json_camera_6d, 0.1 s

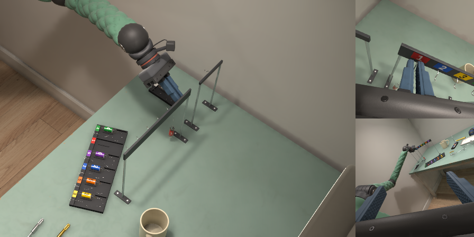R -1182 -135 1378, 98 3 20, 1 98 -18, 110. L -2 -66 1701, 60 77 21, -47 55 -68, 6. Camera 1555, 11 -59 -80
{"right": {"position": [-1.182, -0.135, 1.378], "rotation": [0.203, -0.178, -0.963, 0.006, 0.984, -0.180], "gripper": 0.110}, "left": {"position": [-0.002, -0.066, 1.701], "rotation": [0.647, -0.308, -0.697, -0.474, 0.554, -0.684], "gripper": 0.006}}

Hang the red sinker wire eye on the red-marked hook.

{"right": {"position": [-1.182, -0.135, 1.378], "rotation": [0.202, -0.178, -0.963, 0.005, 0.984, -0.181], "gripper": 0.110}, "left": {"position": [-0.002, -0.066, 1.700], "rotation": [0.647, -0.309, -0.697, -0.474, 0.554, -0.685], "gripper": 0.014}}
